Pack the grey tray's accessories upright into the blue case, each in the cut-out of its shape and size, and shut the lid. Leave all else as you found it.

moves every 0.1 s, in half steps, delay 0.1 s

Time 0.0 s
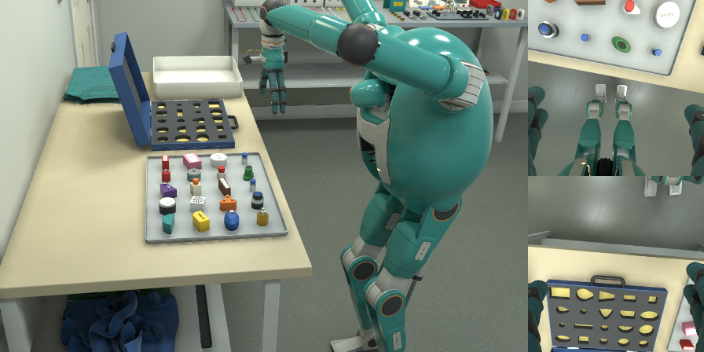C528 R517645737500600501529501404126t500425646i512574647m488574647e573589786 L513652639501600500471500596126t500575645i512426647m488426647e558596580

hold
L505500492
L514498477
L529496450
L543496423
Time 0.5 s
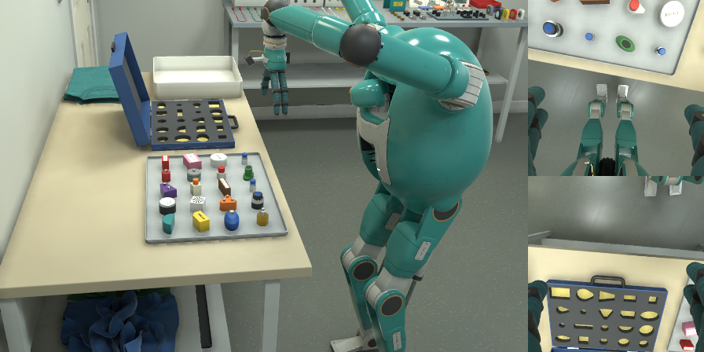C528 R517645738500600501529501404126t500425646i512574647m488574647e573589786 L515651636500600500472500596126t500575645i512426647m488426647e559596577

L556496402
L563494392
L566492385
L568492385e594498409
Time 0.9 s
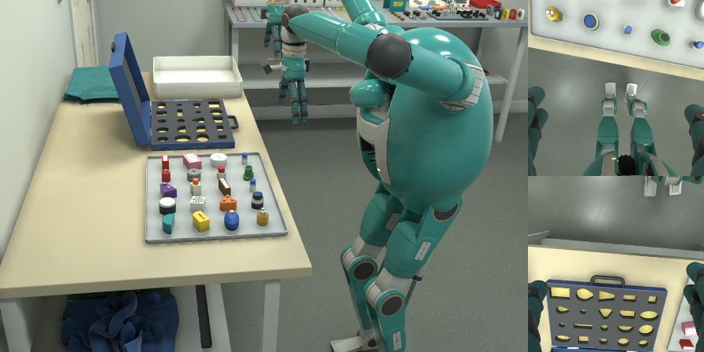C528 R517645737500600501529501404126t500425646i512574647m488574647e573589786 L529650611500600500471500596126t500575645i512426647m488426647e576596553

L568494385e603498419
L568494385
L568492385
L568494385
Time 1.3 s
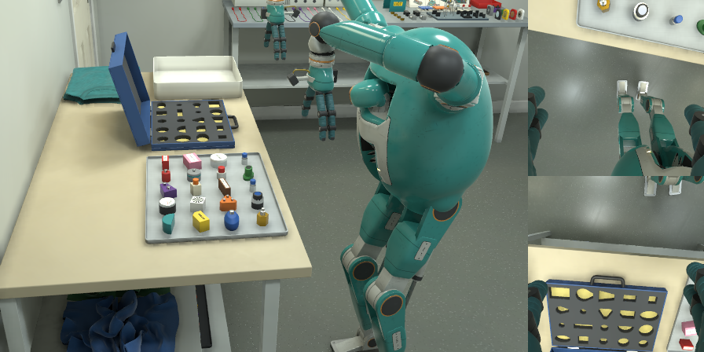C528 R517645737500600501529501404126t500425646i512574647m488574647e573590786 L542649590500600501471499596126t500575645i512426647m488426647e593596540

L568492385
L568492385
L568494385
L569494387498500500500
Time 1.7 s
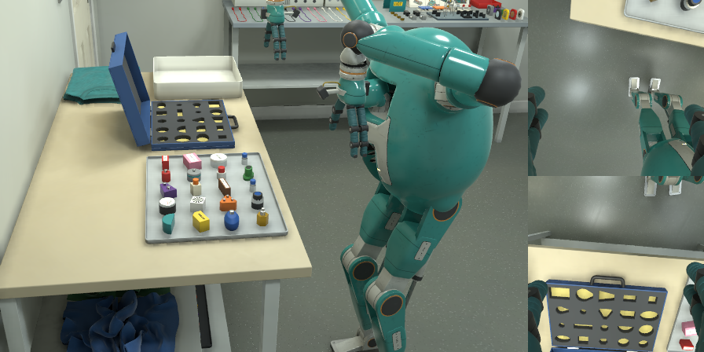C528 R517645737500600501529501404126t500425646i512574647m488574647e573590786 L559647562500600501472499596126t500575645i512426647m488426647e626600530

L561494398
L554494414
L540496435
L525498456
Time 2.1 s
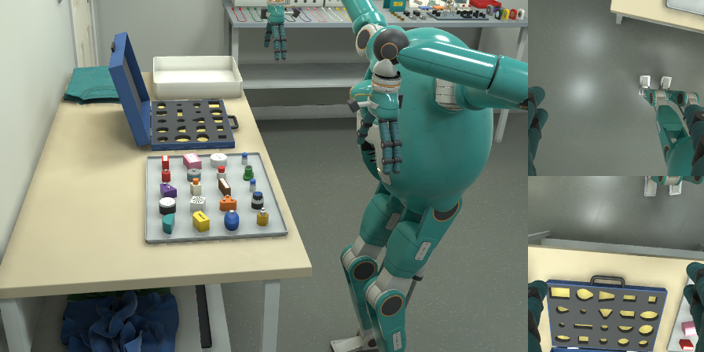C528 R517645737500600501529501404126t500425646i512574647m488574647e573590786 L571646543500600500472500596126t500575645i512426647m488426647e643601531

L514498475
hold
hold
hold
